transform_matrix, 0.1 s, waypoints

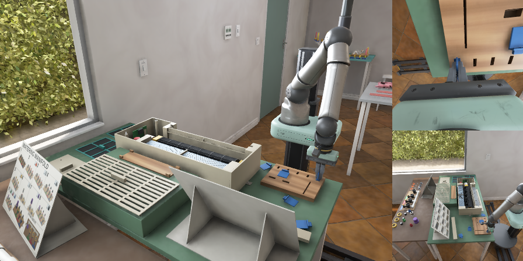R 398 230 27, -1 1 -100, 0 -100 -1, 3. Base. Camera 1522 414 688, -74 -54 -40, -58 82 -2
matrix: 1.000 -0.003 -0.012 0.398 -0.003 -1.000 0.014 0.230 -0.012 -0.014 -1.000 0.027; gripper: 0.003
base: 0.000 0.000 0.000

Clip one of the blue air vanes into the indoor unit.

matrix: 1.000 0.000 -0.001 0.398 0.000 -1.000 0.003 0.230 -0.001 -0.003 -1.000 0.041; gripper: 0.000
